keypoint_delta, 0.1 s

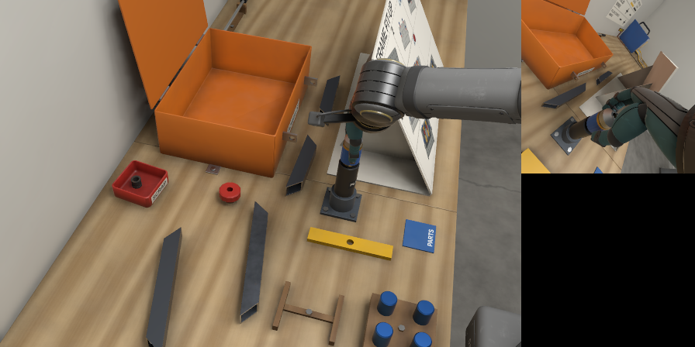R 162 602 656, 0 100 -1, 15 1 99, 38, tips 12 14 105, 20 65 105, 5 65 106. Base. Camera 1608, 2 71 70, 100 -3 0

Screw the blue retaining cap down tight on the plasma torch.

R500500501527500497470500501t500499500i500500500m500499500 B500500500
